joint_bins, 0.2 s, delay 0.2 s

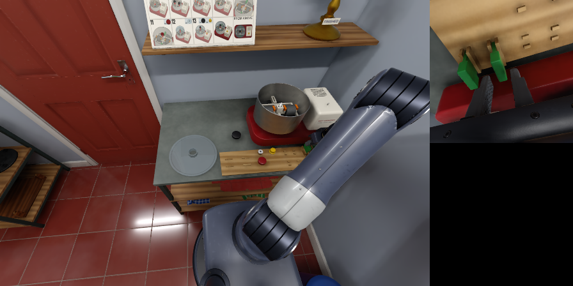R joints 53 53 82 27 36 -72, 430 -387 90, 33 1 -94, 2 100 1, 28. Torso joints 539. Base. Camera 12 145 773, 57 -6 -82, -11 -99 0

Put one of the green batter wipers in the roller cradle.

128 131 128 130 125 125 65 128 128 128 128
